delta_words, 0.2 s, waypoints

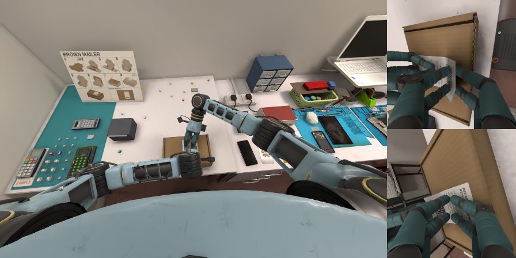R -18 597 246, -24 72 -66, 25 70 67, 0, tips 18 -10 131, 19 6 129, -19 6 130, -19 -10 131. L -12 591 187, -1 92 40, 2 40 -92, 3, tips 19 11 129, 19 -9 128, -19 -10 128, -19 10 128. Base. Camera 1487, 0 87 50, 100 0 0

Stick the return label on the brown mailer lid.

R down 3 tipaway 0 open 17t500500499i500517506m500514505r500501500 L right 1 up 2 near 3 tipnear 1 open 1t500500500i500500500m500500500r500500500 B500500500
